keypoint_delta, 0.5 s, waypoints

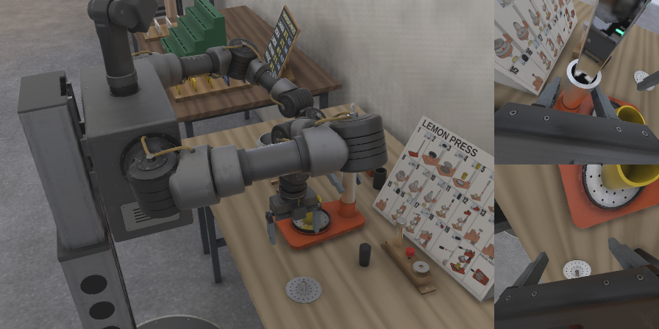R 65 887 1029, 1 100 0, 95 -1 32, 110. L 230 855 1187, 45 57 -69, -84 0 -55, 56. Base. Camera 973, -4 54 84, 100 6 0

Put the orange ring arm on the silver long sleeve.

R500500500496500499504500501 L477456566496506503497505502 B500500500
